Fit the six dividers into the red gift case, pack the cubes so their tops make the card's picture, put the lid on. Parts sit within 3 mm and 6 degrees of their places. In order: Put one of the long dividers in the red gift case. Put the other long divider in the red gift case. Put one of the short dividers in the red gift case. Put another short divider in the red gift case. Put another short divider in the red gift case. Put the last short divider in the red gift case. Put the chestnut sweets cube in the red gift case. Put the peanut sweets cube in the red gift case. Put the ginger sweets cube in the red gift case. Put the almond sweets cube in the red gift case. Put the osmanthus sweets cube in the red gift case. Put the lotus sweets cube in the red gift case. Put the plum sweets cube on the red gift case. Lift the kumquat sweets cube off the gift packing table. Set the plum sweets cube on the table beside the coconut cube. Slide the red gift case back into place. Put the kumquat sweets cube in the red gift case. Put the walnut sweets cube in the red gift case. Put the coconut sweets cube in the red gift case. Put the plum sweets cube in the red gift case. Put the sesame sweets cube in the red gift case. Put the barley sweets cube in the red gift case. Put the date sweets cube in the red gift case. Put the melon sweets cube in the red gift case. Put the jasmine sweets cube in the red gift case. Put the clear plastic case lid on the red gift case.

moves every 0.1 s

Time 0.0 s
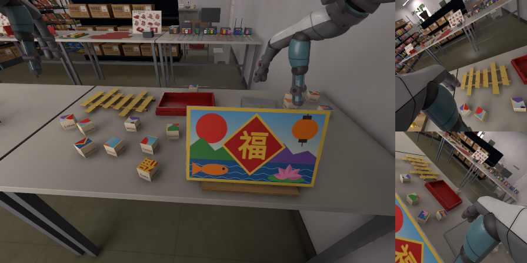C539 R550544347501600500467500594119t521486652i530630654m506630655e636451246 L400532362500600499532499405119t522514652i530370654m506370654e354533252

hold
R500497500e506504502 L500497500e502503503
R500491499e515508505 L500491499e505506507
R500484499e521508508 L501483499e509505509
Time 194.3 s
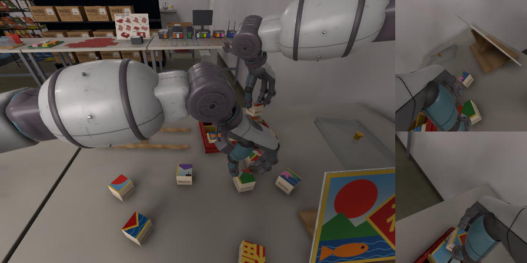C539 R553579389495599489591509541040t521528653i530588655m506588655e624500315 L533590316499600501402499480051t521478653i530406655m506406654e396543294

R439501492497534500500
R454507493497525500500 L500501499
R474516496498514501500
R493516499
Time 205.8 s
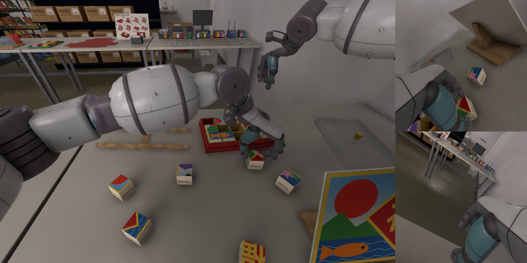C539 R572568415500600500498500600053t521521653i530594655m506594655e645510299 L546597335500600499400500506052t521478653i530406655m506406654e415552302

hold
L500500500
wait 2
Lt500496500i500504500m500503500
L500501500t500494500i500506500m500505500e500496500
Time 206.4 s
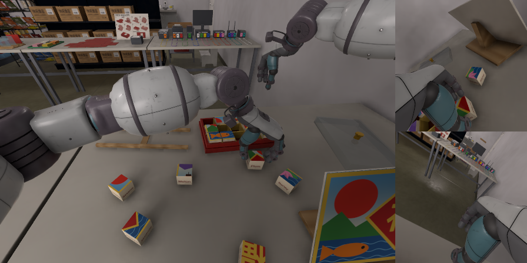C539 R572568415500600500498500600053t521521653i530594655m506594655e645510299 L546597335500600499400500506052t521478653i530406655m506406654e415552302

Li500506500
Lt500495500i500506500m500505500
Lt500501500i500502500m500505500
Lt500499500i500502500m499500500
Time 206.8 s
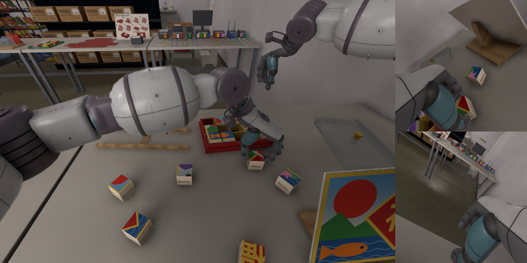C539 R572568416500600500498500600053t521521653i530594655m506594655e645510300 L546597335500600499400500506041t521474654i530412655m506412655e414552302

Lt500495499i500504499
L500498500t501490498i500506498m500500499
L500489500t501488498i500508498m501503499
L500477501500499500500
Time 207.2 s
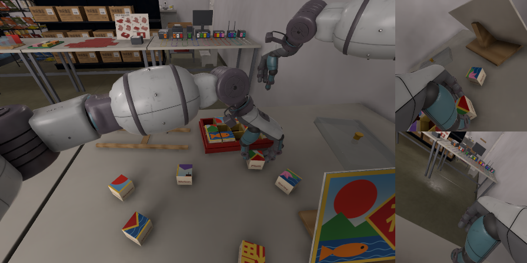C539 R572568416500600500498500600053t521521653i530594655m506594655e645510299 L546596335500600499400500506040t521473653i530413655m506412654e414551302

L498465504500494501500
L496461509500488502500e496468501
L492468516500479502500e493464499
L489481522500472503500e491466497
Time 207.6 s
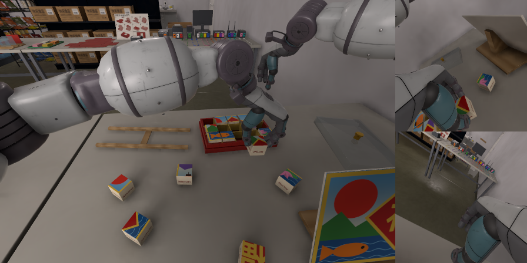C539 R572568415500600500498500600053t521521653i530594655m506594655e645510300 L545583337498600499400498494040t521473653i530413655m506412654e413540302

L487493525500468503500e492469496
L487498525501467503500
L487500524501467503500
L487500524501467503500
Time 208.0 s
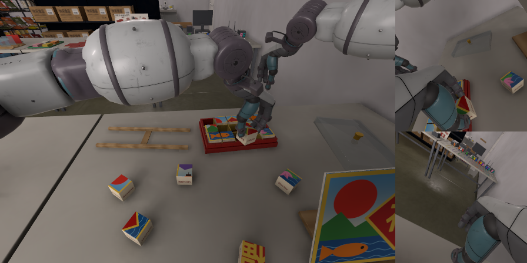C539 R572568416500600500498500600053t521521653i530594655m506594655e645510300 L539581348494600497416493447040t521473653i530413655m506412654e411529301

L487500525501467503500
L488500526501467503500e512478502
L488501526500467504500
L488500525500467504500
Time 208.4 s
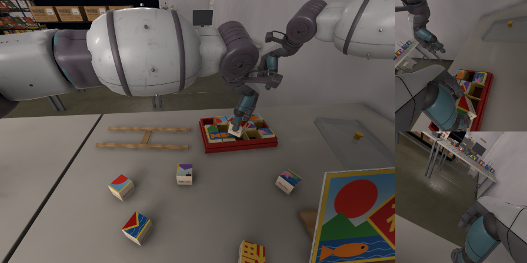C539 R572568415500600500498500600053t521521653i530594655m506594655e645510300 L534580358492599494449491415040t521473653i530413655m506412654e415521301

L488500524501467504500
L487500525501467504500e524485505
L487502525501467504500e528487506
L488505524500469504500e528491506
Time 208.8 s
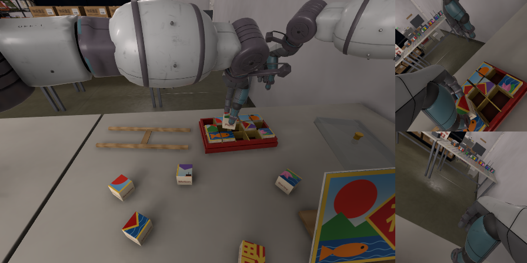C539 R572568416500600500498500600053t521521653i530594655m506594655e645510300 L528580368491599490493489401040t521473653i530413655m506412654e424516303

L492513516500479503500
L495518509501489502500
L498515503
L499506501500499501500
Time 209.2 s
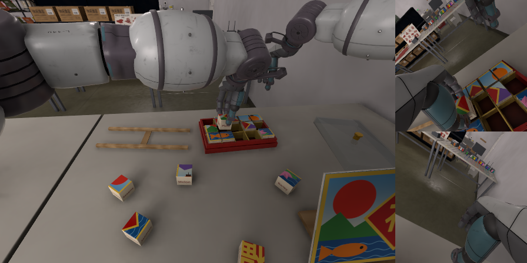C539 R572569416500600500498500600053t521521653i530594655m506594655e645510299 L526586373491599489514490401040t521473653i530413655m506412654e429518305

L500501499
Lt502489498m499503499
hold
hold
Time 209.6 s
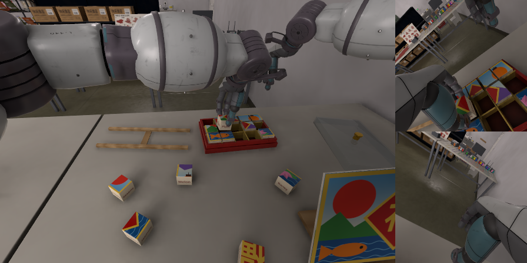C539 R572569416500600500498500600053t521521653i530594655m506594655e645510300 L526586373490599488514490401040t522473653i530413655m506412654e429518305

hold
L501502499
L502503499501499500500e501509502
L501505500e500517503
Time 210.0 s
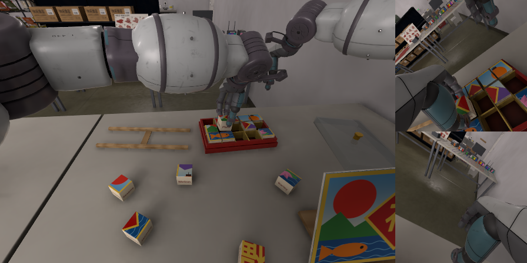C539 R572568416500600500498500600053t521521653i530594655m506594655e645510300 L526587373490599489514491401039t522472653i530413655m505412654e429518305

L500505501e500518503
L501503502
L502502502
L502503501
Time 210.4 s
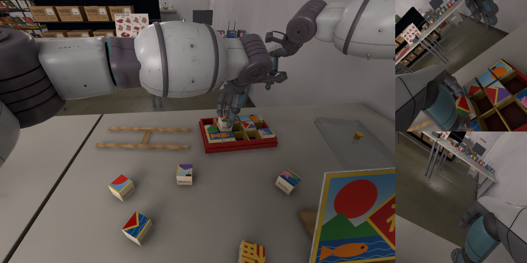C539 R572568416500600500498500600053t521521653i530594655m506594655e645510300 L527588373490599489514491401039t522472653i530413655m505412654e429523306

L500504500501500499500
L498506498503500498500
L497506497505501496500
L497505496507501495500
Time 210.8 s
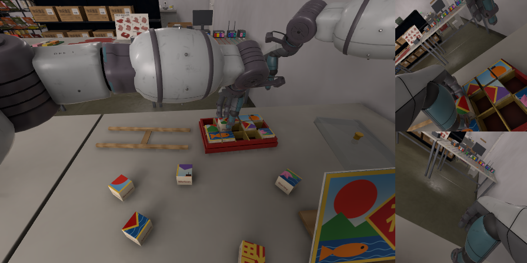C539 R572568416500600500498500600053t521521653i530594655m506594655e645510299 L526590373494600494513495401039t522472653i530413655m505412654e427525306

L497504496507500494500
L498504496506500495500
hold
hold
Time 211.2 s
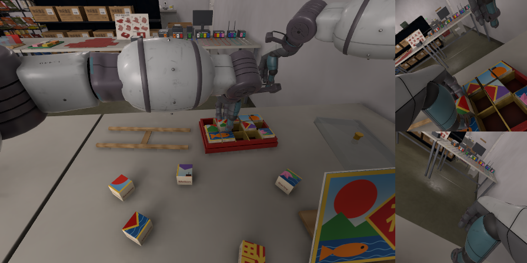C539 R572568416500600500498500600053t521521653i530594655m506594655e645510300 L526591372499600501513501401039t522472653i530413655m505412654e421527304

hold
L500500500
R500500499500499500500 Lt501491499i500506499m500502500
R499501493500492500500 Lt500497500i500502500m500501500
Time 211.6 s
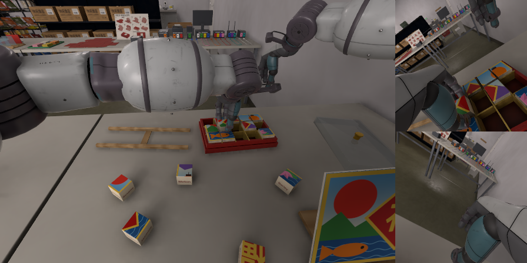C539 R572568415500600500497500600053t521521653i530594655m506594655e645510299 L526591372499600501513501401040t522472653i530413655m505412654e421528304

R499503485500483500500 L500499500t500501500i500499500m500500499
R499504476500474500500 Lm500499500
R499504471500469500500 Lt500501500i500499500m500499500
R498504469500466501500 Li500499500m500498500
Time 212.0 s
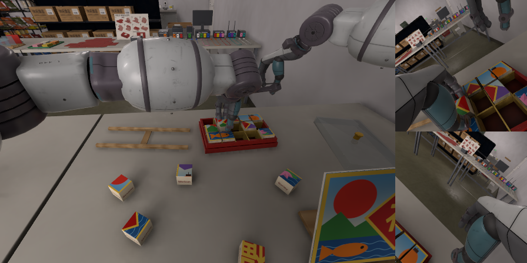C539 R571570406501600500461500592053t521521653i530594655m506594655e651515293 L526591372499600501513501401043t522475653i530411655m505411654e421527304

R497505469499465501500 Lt500502500i500497500m500497500
R497505469499465501500 Lt500504500i500495500m500496500
R497505469499465500500 L500499500
R497505468499465500500 L500492500
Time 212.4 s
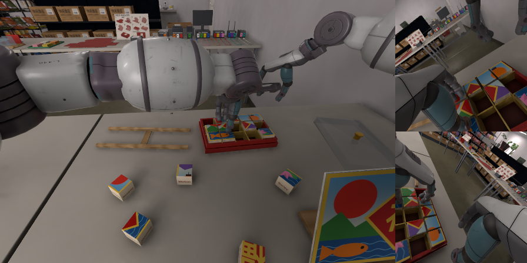C539 R570572393501600501422500563053t521521653i530594655m506594655e656522287 L526591372499600501513501401051t521478653i530406655m505407654e421527304

R497504468499465501500 L500483500e501488499
R497504468498466501500e501508499 L500475500e501483498
R497505467498466500500 L499472499500499500500e500484498
R497506467498465500500 L491480493500497500500e492489496
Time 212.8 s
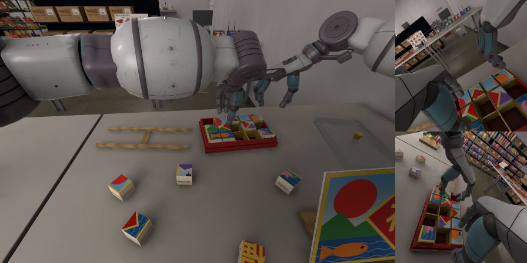C539 R568574380500600501402500519053t521521653i530594655m506594655e657525286 L525581372499600501514501401052t521478653i530406655m505407654e421522304

R497504468499465500500 L480492486500494500500e485493494
R497505468499465500500 L465501474499489500500e474495490
R497505467499465500500 L455501466499485500500e465497486
R497505467498465500500 L447501460500483500500e459497482
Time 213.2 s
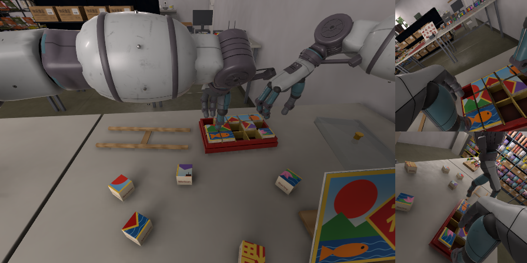C539 R568576368499600502403500477053t521521653i530594655m506594655e656525288 L513580362499600501527501404052t521478653i530406655m505406654e411520300

R497504467498465499500 L446502458499483500500e458498480
R498505467498465499500 L445502458499482501500e460497479
R498505467499465499500 L445502458498482501500e462498478
R499504467499465499500 L445501458499482501500e464484474
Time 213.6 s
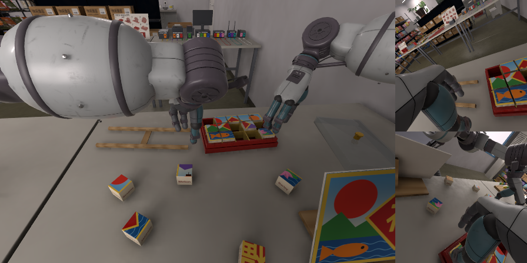C539 R567578354499600501429500430053t521521653i530594655m506594655e654523291 L489581344500600501552501415052t521478653i530406655m505406654e394519291

R498505466499465499500e495497507 L445502457499482501500e467467470
R498505466499465499500e492494510 L445501457498482501500e469461466
R499505467499465499500e492493510 L446501458498482501500e467477466
R499504468499465499500e492494509 L445502458498482501500e468478464
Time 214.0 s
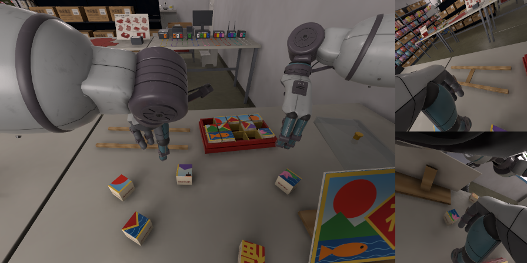C539 R566580341498600501469501405053t521521653i530594655m506594655e652522294 L467582327500600501571501430052t521478653i530406655m505406654e379508278

R499505468499465499500e493496508 L445503459498482501500e469479462
R499504467499465499500e493495508 L451506463499484501500e471488465
R499505467499465499500e494496508 L460513469499487501500e476505474
R499505467500466499500 L475521481499492500500e486512487
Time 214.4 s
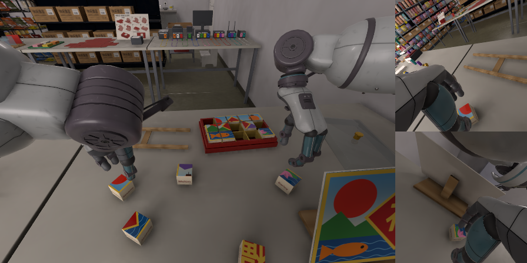C539 R566582328499600501517501402053t521521653i530594655m506594655e650520297 L449585313499600501584501446052t521478653i530406655m505406654e367504264

R499506469500466499500 L490523493498496500500e495511499
R500511471499468499500 L499516499
R500517474499471499500 L501506500
R500522482500481499500 L500501500500500501500
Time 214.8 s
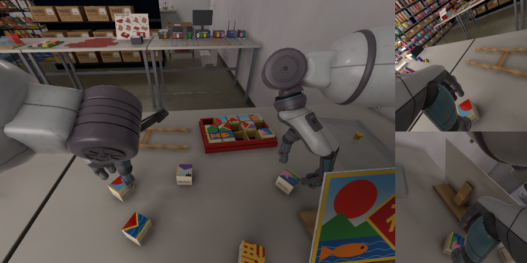C539 R566588316499600500557501418053t521521653i530594655m506594655e648520298 L447590312499600499585500447052t521478653i530406655m505406654e366508263

R500521492
R500515499
R501506500499500500500
hold
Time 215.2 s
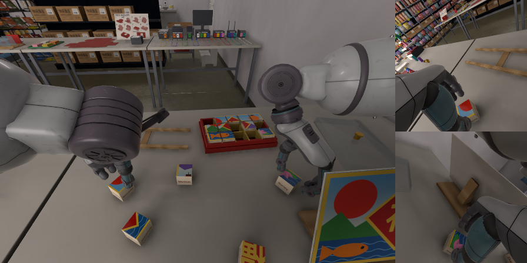C539 R566593315500600500559500420053t521521653i530594655m506594655e647521300 L447590312499600499585501447052t521478653i530406655m505406654e366507264

R500499500 L500500499
hold
hold
L500505501
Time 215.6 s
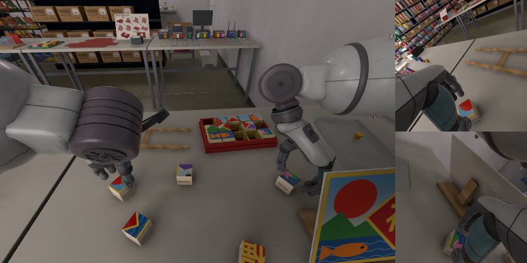C539 R566592315500600500559500419053t521521653i530594655m506594655e647521300 L447590312499600499585501447052t521478653i530406655m505406654e366508264

L499510501500500499500
L499513501
L500511501
L501510500
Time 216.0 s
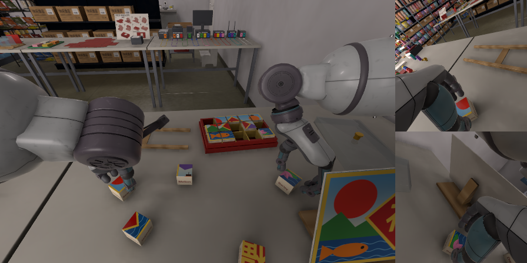C539 R566592315500600500559500419053t521521653i530594655m506594655e648521300 L447595312500600499585500447052t521478653i530406655m505406654e366511265

L500508500
L500505500
hold
hold
hold
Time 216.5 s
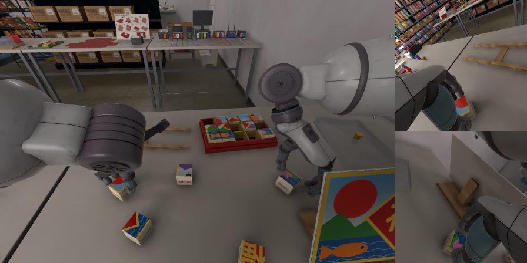C539 R566592315500600500559500419053t521521653i530594655m506594655e647521300 L447597312500600499585500447052t521478653i530406655m505406654e366512265

R500492500 L500501500t500494500i500504500m501503501
R500483500 Lt500493500i500506500m501504501
R500473501 Lt500493500i500506500m500505500
R500472502 Lt500495500i500506500m500506500
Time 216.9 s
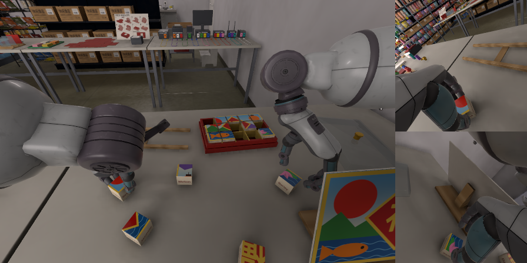C539 R566585315500600500559500420053t521521653i530594655m506594655e648519299 L447597312500600499585500447042t522473654i530411655m506411655e366512265

R500488503500501499500e498491500 Lt500500499i500501500m500506500
R500510503e498495502 Lt500496499i500503499m500501499
R500521502 Lt500491498i500505499m500500499
R500518501 L500498500t501487498i500507499m500501499
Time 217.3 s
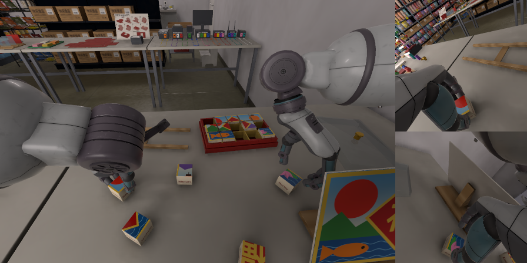C539 R566587316501600500559499419053t521521653i530594655m506594655e647517299 L447597312500600499585500447040t521473653i530412655m506411655e366512265

R500510500 L500488500m500503499e501490497
L501477500500501500500i500508498m500504499e500484494
L505464505500506500500e502478492
L510459511499512500500e501477491
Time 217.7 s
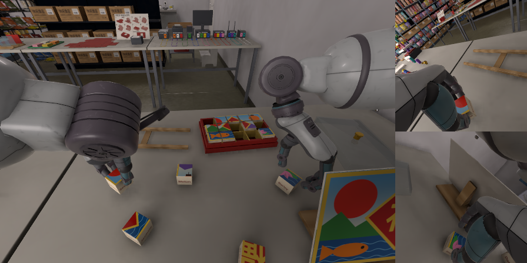C539 R566589316500600500559500419053t521521653i530594655m506594655e647517300 L448589313500600499583500445039t521472653i530412655m506412655e366507263

L519468520499520501500e505482498
L526483528498528501500e506493504
L530496532498533501500e505501507
L531499534498534500500e504504507
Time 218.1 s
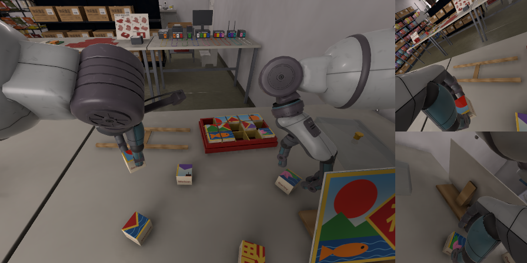C539 R566589316500600500559500419053t521521653i530594655m506594655e647517300 L459580324497600496554498416039t521472653i530412655m506412655e368502264

L531500533499534500500e504504507
L531500533499533500500e503507508
L531501532499533500500e505510510
L531502533498534499500e507510511
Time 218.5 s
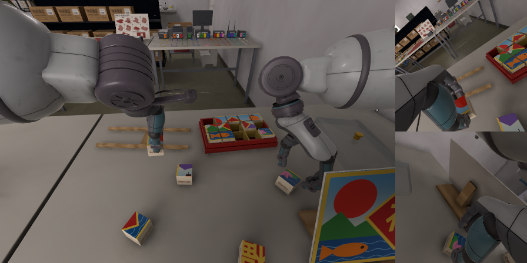C539 R566589316500600500559500419053t521521653i530594655m506594655e647517300 L471580337494600495511495401039t521472653i530412655m506412655e371504268

L531501533499534500500
L531500533500534500500
L531500532500534500500
L531501533500534500500e516512519
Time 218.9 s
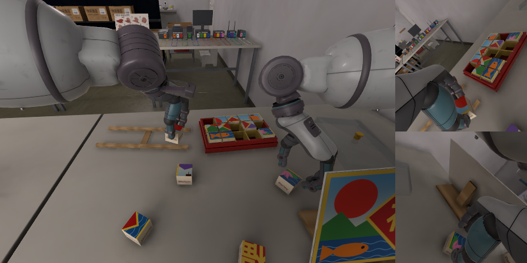C539 R566589316501600500559500419053t521521653i530594655m506594655e647517300 L482580348490599496470493405039t521472653i530412655m506412655e376508275

L531501533500533501500e519512521
L532501533500533501500e523514524
L532502532500534501500e526519526
L531501533500534501500e529522527
